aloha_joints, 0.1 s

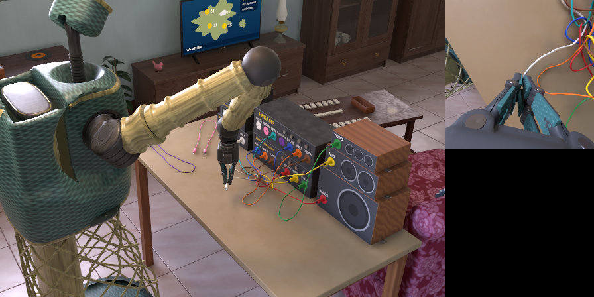R joints 131 31 26 132 95 40 27, 533 -182 110, 0 0 -100, 78 -62 0, 6. Torso joints 649. Base. Camera -526 -1670 1350, 49 70 -52, 83 -56 1
[2.283, 0.546, 0.457, 2.307, 1.658, 0.701, 0.473, 0.05, 0.649, 0.000, 0.000, 0.000]

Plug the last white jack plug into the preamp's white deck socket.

[2.291, 0.545, 0.528, 2.272, 1.746, 0.758, 0.120, 0.00, 0.649, 0.000, 0.000, 0.000]
